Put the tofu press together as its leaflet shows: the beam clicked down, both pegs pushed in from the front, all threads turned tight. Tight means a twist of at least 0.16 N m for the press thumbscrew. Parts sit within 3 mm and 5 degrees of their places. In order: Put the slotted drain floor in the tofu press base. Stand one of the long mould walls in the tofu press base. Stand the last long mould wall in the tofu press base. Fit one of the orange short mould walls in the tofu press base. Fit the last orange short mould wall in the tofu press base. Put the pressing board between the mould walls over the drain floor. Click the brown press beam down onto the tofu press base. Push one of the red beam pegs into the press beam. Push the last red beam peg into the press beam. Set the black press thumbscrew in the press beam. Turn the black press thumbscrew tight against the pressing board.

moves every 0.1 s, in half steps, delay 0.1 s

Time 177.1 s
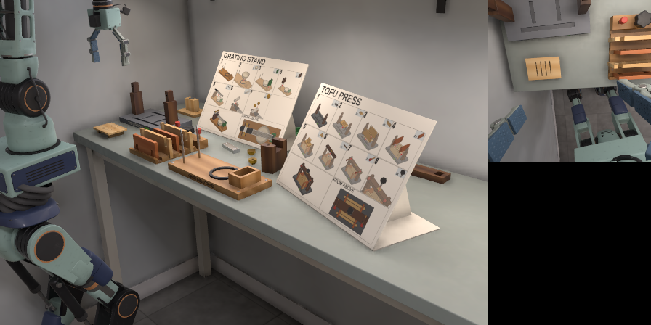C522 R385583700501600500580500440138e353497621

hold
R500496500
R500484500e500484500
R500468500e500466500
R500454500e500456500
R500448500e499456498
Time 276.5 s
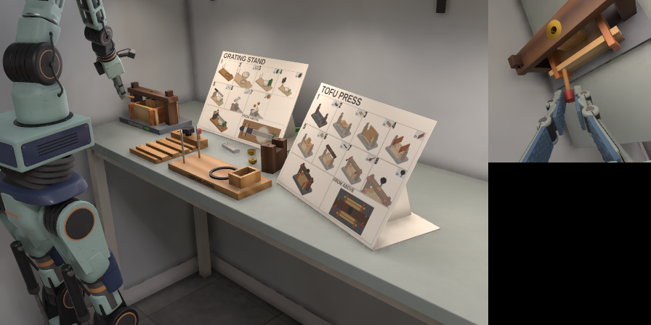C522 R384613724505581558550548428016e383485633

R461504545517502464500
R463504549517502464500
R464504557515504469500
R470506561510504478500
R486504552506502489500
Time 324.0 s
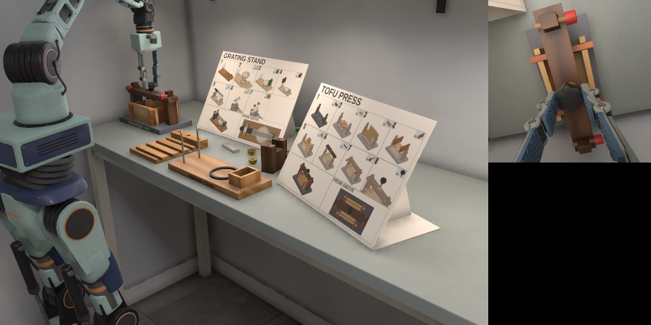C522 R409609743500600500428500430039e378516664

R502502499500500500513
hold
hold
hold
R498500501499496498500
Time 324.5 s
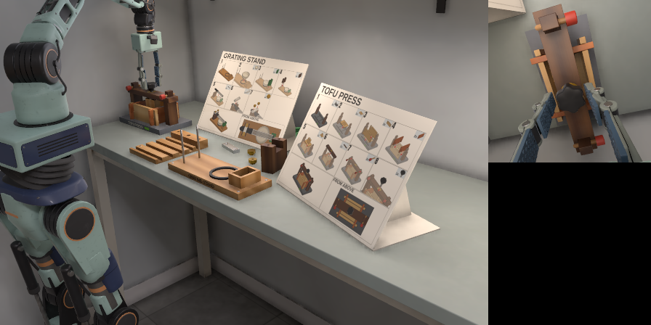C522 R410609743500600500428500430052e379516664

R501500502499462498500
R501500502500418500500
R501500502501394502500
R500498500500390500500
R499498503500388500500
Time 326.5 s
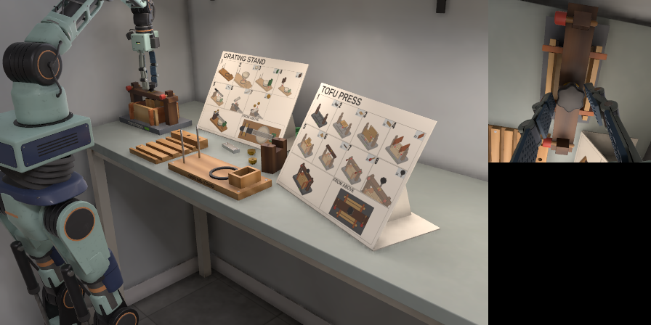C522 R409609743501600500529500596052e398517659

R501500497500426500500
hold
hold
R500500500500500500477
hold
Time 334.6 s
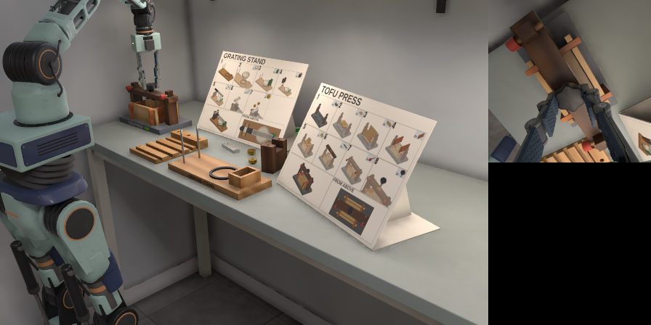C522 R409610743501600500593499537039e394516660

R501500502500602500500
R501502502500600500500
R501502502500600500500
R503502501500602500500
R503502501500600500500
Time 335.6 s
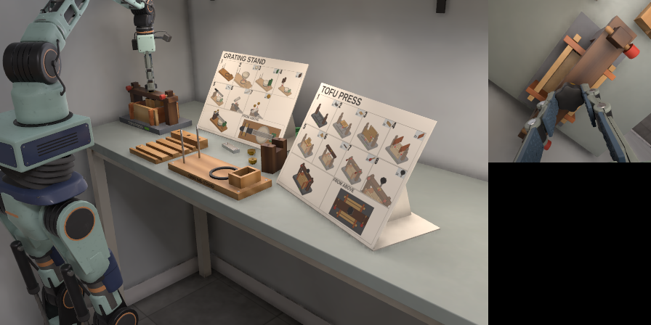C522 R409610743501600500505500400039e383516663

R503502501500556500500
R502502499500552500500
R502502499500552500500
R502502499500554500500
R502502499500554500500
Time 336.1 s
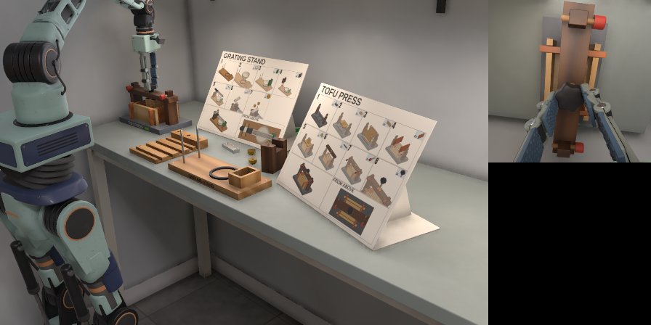C522 R409610743501600500453500412039e380516664

R502502499500552500500
R502502499500540500500
R500500500500486500500
hold
hold
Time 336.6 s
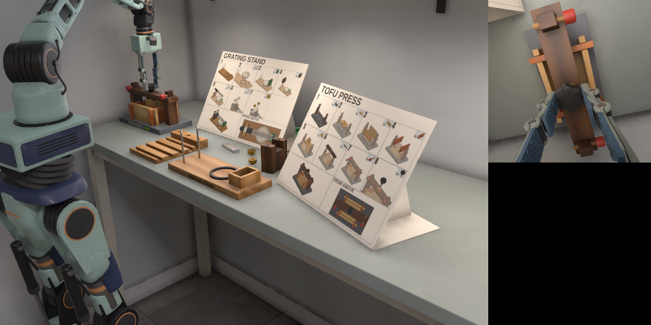C522 R409610743501600500431501428039e379517665

hold
hold
R500500500500498500511
hold
hold
hold
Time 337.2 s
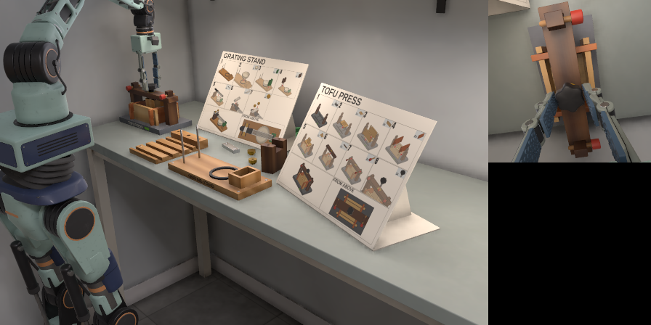C522 R409610743501600500434501425050e379516664

R500494500
R500482500
R499466498500498500500
R497450488
R492444471500492500520
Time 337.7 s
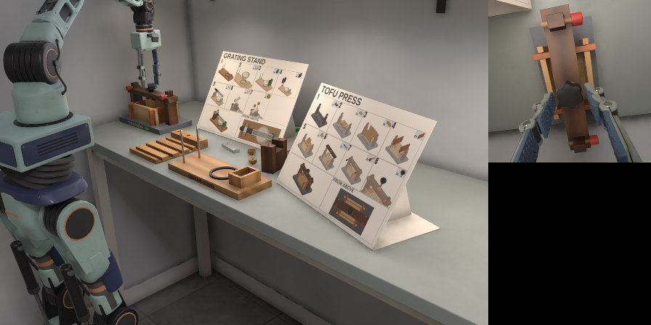C522 R409606743501600500435501424050e379515664

R485450445500480500500
R480466426498472501500
R480480419498468501500
R479490417498466501500
R476494416498466501500
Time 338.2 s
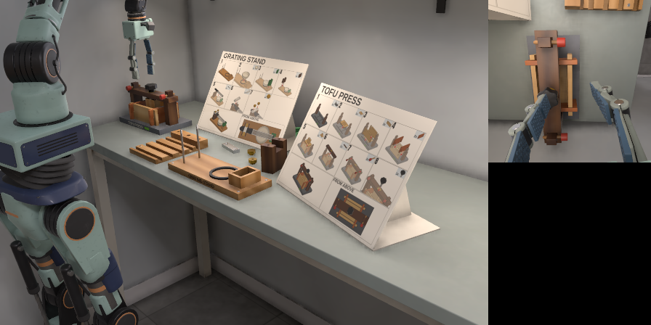C522 R405596728500600501450501413070e375497651

R477496423498470501500
R482498434498478501500
R485500445498488501500
R488500457498494501500
R492500471
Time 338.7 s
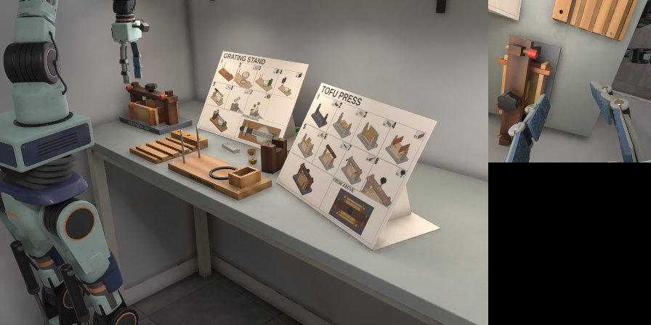C522 R400595708500600501472501404070e373485636

hold
R501500497
hold
hold
hold
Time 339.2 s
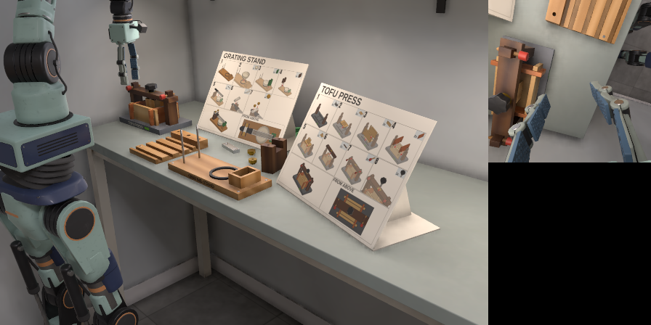C522 R399595704500600500473500404070e373483633

hold
hold
hold
hold
hold
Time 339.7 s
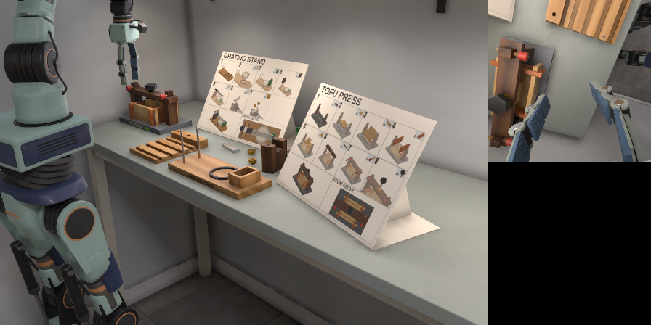C522 R399595704500600500473500404070e373483633

hold
hold
hold
hold
hold
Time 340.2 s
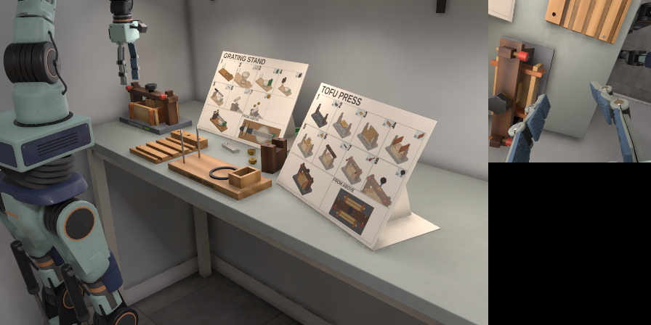C522 R399595704500600500473500404070e373483633

done
